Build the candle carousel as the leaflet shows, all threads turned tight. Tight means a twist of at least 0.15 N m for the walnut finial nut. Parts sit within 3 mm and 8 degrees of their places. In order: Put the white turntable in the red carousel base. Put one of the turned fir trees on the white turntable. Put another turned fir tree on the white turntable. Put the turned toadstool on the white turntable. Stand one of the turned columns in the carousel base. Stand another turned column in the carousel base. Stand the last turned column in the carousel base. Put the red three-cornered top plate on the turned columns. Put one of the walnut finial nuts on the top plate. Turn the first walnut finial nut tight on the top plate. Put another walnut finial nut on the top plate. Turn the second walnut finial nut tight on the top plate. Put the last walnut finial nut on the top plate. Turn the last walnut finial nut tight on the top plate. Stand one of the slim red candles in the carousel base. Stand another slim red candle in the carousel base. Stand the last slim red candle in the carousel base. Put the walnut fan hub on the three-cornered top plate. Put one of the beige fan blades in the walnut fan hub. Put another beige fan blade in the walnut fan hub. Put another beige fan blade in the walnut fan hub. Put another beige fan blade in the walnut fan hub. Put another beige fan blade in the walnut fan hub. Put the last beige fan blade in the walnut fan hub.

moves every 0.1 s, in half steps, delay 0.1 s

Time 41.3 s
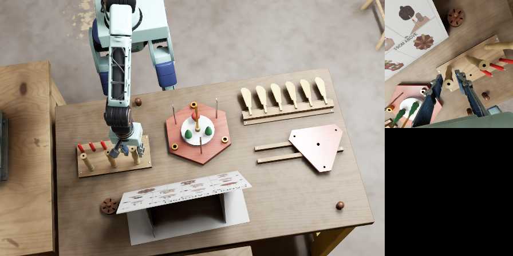C564 R430907422500600500401500511039e434794499

R500500500500500500461
hold
hold
hold
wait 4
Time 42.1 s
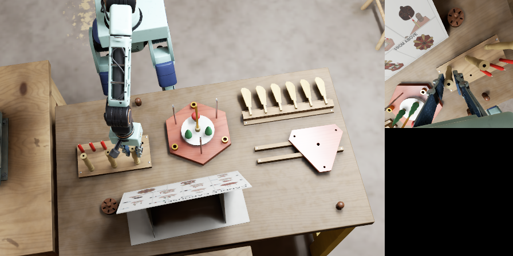C564 R430907422500600500401500511019e434794499

hold
hold
hold
hold
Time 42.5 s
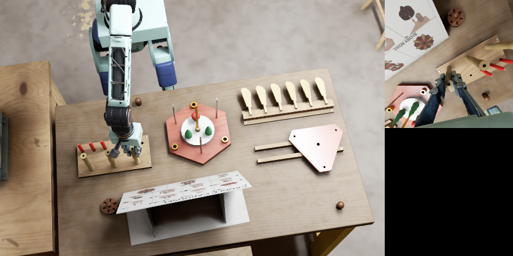C564 R430907422500600500401500511018e434794499

R500478500
R500452500
R500430500500502500500
R502416501502504501500
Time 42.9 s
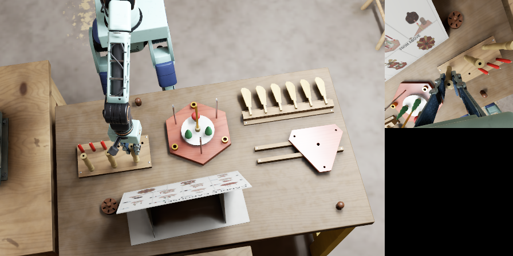C564 R430898422500600499401500512018e433791502

R505398504502506501500
R511386511500508500500
R532392533500510500500
R553410555502510501500
